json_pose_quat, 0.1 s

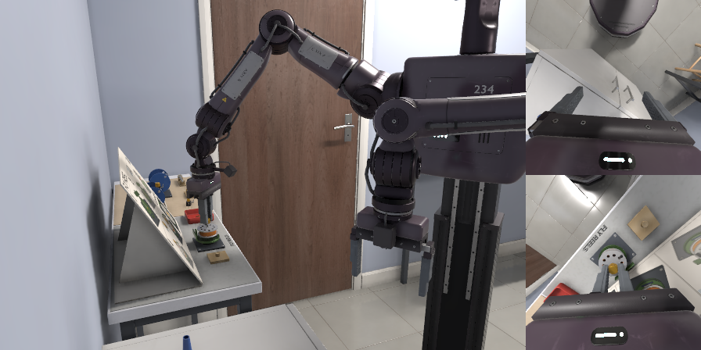R 344 -592 80, 0 0 -100, 97 26 0, 16. L 442 -45 115, 0 0 -100, 0 100 0, 110. Base. Camera 1081 155 486, -77 -57 -27, -59 81 -2
{"right": {"position": [0.344, -0.592, 0.080], "rotation": [0.000, 0.609, 0.793, 0.002], "gripper": 0.016}, "left": {"position": [0.442, -0.045, 0.115], "rotation": [0.001, 0.000, -1.000, -0.001], "gripper": 0.110}, "base": [0.000, 0.000, 0.000]}

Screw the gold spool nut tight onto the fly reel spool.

{"right": {"position": [0.343, -0.593, 0.077], "gripper": 0.000}}
